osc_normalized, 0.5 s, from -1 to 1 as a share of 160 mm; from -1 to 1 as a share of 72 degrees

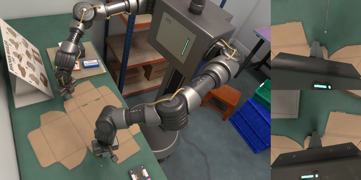R 619 -196 21, 0 -2 -100, -94 -33 0, 0. L 620 189 21, 0 1 -100, 94 -34 0, 0. Camera 859 498 973, -48 -44 -76, -79 59 16

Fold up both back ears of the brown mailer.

[-0.001, 0.130, 0.232, 0.000, 0.000, 0.000, 1.00, -0.001, -0.126, 0.232, 0.000, 0.000, 0.000, 0.99]
